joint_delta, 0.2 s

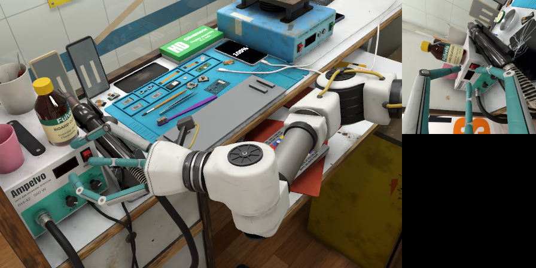R joints 101 -7 -89 99 -2 -81 -84, 725 343 900, 89 41 -17, -24 11 -96, 44, tips 0 -30 199, 21 13 198, -26 15 199. Torso joints 77. Base. Camera 236 498 1339, 57 -49 -65, -70 -71 -8

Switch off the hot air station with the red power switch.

R499503499493497510502509i513505504m500500500 B500500500
